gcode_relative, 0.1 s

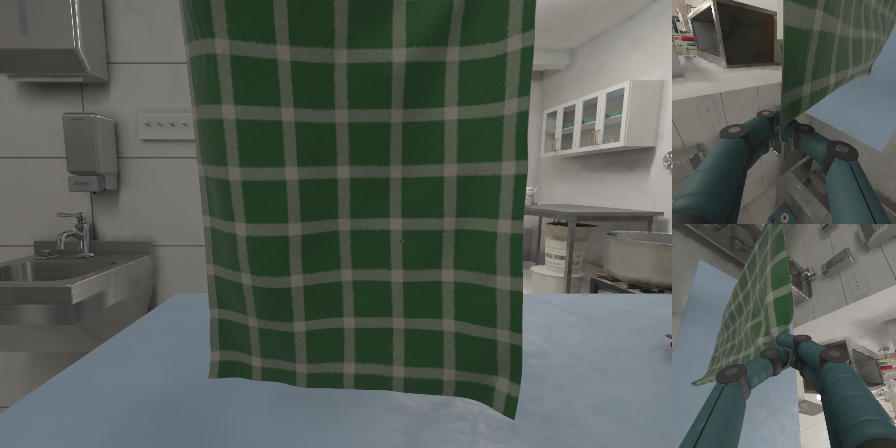R 475 -135 1334, 52 68 -51, 70 0 72, 0, tips 0 1 144, 12 0 146, -12 7 149. L 475 135 1336, 75 11 -65, -65 0 -76, 0, tips 0 7 146, 12 0 147, -12 -4 147. Base. Head 0 7. Camera 199 0 1110, 99 0 -12, 0 -100 0

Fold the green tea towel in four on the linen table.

G4 P0
